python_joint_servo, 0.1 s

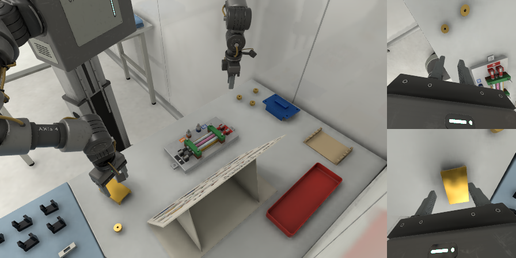R joints 84 45 -124 116 -56 -20 -24, 394 -317 46, 0 0 -100, 0 -100 0, 77. L joints 90 38 -113 97 -68 -2 2, 520 299 123, 0 0 -100, 55 -84 0, 32. Torso joints 881. Base. Camera 873 -543 797, -38 57 -73, 85 53 -2
right.servo_j([1.463, 0.790, -2.159, 2.022, -0.983, -0.342, -0.425])
right.gripper.move(0.077)
left.servo_j([1.579, 0.661, -1.964, 1.691, -1.182, -0.038, 0.029])
left.gripper.move(0.032)
torso.move(0.881)
base.move(0.000, 0.000, 0.000)

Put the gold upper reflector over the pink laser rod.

right.servo_j([1.474, 0.813, -2.160, 2.042, -0.990, -0.343, -0.417])
left.servo_j([1.580, 0.662, -1.964, 1.693, -1.182, -0.038, 0.031])
